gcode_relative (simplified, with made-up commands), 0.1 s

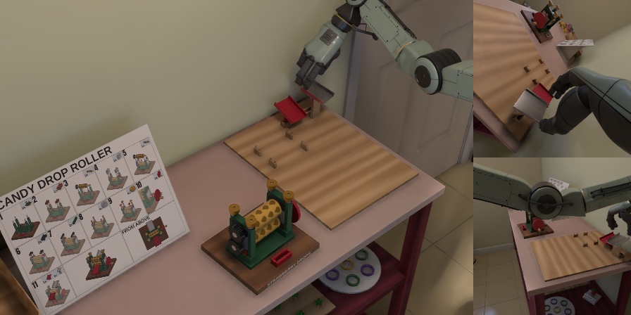R 809 -125 152, 33 1 -94, -3 100 0, 66, tips 20 14 148, 31 98 150, 8 99 150, -14 49 80. Base. Camera -197 1321 1358, 51 -56 -66, -74 -67 0

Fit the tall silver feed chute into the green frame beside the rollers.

G91 G1 X0.6 Y-1.3 Z-2.4 A0.0 B-0.2 C0.4 S66.2
